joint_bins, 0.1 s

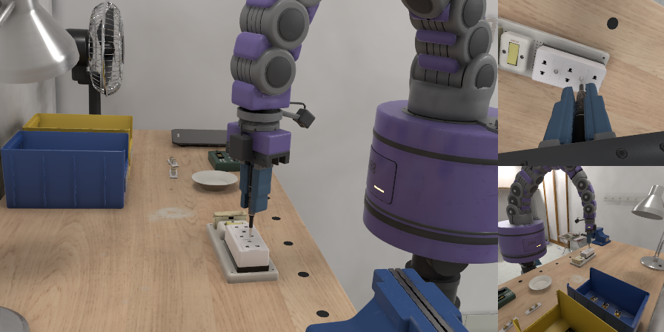R joints -26 15 -5 25 11 12 -10, 469 252 122, 0 0 -100, -56 83 0, 14. Torso joints 200. Base. Camera 617 1091 443, -15 -94 -29, -99 14 6

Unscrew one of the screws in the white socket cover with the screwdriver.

133 128 121 128 142 129 166 11 128 128 128 128
